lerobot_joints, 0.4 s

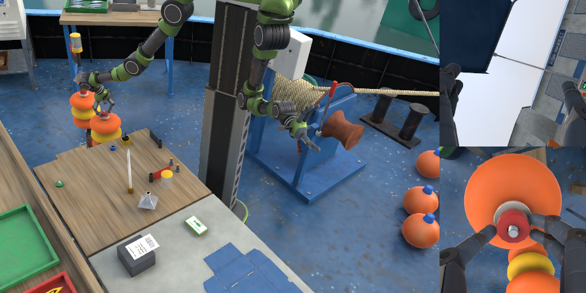R joints 81 28 38 -28 -95 -43, 99 -687 872, 0 0 -100, 83 -56 0, 42, tips 0 -30 145, 12 29 146, -12 29 147. L joints 44 -20 141 1 -35 -1, 402 522 1431, 59 55 59, 43 40 -81, 126, tips 0 75 145, 12 -74 147, -12 -74 147. Torso joints 838. Base. Camera 1544 608 2178, -73 -28 -63, -43 90 10
{"right_j1.pos": 81.3, "right_j2.pos": 28.5, "right_j3.pos": 37.8, "right_j4.pos": -28.5, "right_j5.pos": -95.1, "right_j6.pos": -42.7, "right_grip.pos": 33, "right_thumb_x.pos": 0.0, "right_thumb_y.pos": -29.7, "right_thumb_z.pos": 145.1, "right_index_x.pos": 11.5, "right_index_y.pos": 29.4, "right_index_z.pos": 146.3, "right_middle_x.pos": -11.5, "right_middle_y.pos": 29.5, "right_middle_z.pos": 146.6, "left_j1.pos": 43.5, "left_j2.pos": -20.3, "left_j3.pos": 140.9, "left_j4.pos": 0.7, "left_j5.pos": -34.8, "left_j6.pos": -0.7, "left_grip.pos": 100, "left_thumb_x.pos": 0.0, "left_thumb_y.pos": 75.2, "left_thumb_z.pos": 145.4, "left_index_x.pos": 11.5, "left_index_y.pos": -74.1, "left_index_z.pos": 146.5, "left_middle_x.pos": -11.5, "left_middle_y.pos": -74.1, "left_middle_z.pos": 146.5, "t1.pos": 838.2, "forward.pos": 0.0, "left.pos": 0.0, "turn_left.pos": 0.0}

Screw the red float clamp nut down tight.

{"right_j1.pos": 78.9, "right_j2.pos": 14.9, "right_j3.pos": 59.1, "right_j4.pos": -41.7, "right_j5.pos": -73.2, "right_j6.pos": -85.1, "right_grip.pos": 34, "right_thumb_x.pos": 0.0, "right_thumb_y.pos": -30.2, "right_thumb_z.pos": 145.1, "right_index_x.pos": 11.5, "right_index_y.pos": 29.1, "right_index_z.pos": 146.2, "right_middle_x.pos": -11.5, "right_middle_y.pos": 29.4, "right_middle_z.pos": 146.5, "left_j1.pos": 43.6, "left_j2.pos": -20.2, "left_j3.pos": 140.9, "left_j4.pos": 0.9, "left_j5.pos": -34.9, "left_j6.pos": -0.7, "left_grip.pos": 100, "left_thumb_x.pos": 0.0, "left_thumb_y.pos": 75.2, "left_thumb_z.pos": 145.4, "left_index_x.pos": 11.5, "left_index_y.pos": -74.1, "left_index_z.pos": 146.5, "left_middle_x.pos": -11.5, "left_middle_y.pos": -74.1, "left_middle_z.pos": 146.5, "t1.pos": 838.2, "forward.pos": -0.2, "left.pos": 0.0, "turn_left.pos": 0.0}
